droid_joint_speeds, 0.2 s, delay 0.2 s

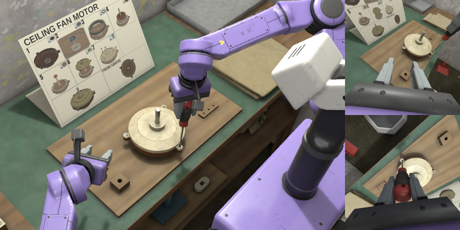R joints 135 39 62 118 90 93 -111, 417 -119 1041, 5 -3 -100, 49 87 0, 33. L joints 74 77 106 127 91 45 -29, 482 132 1027, 40 -73 -56, -88 -48 1, 42. Torso joints 729. Base. Camera -27 532 1924, 39 -53 -75, -74 -66 8

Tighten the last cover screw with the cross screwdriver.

[0.01, -0.06, -0.07, -0.08, 0.13, 0.05, 2.08, 1.00, -0.01, 0.00, -0.01, 0.00, 0.00, -0.02, 0.00, 0.56, 0.006, 0.000, 0.000, 0.00]
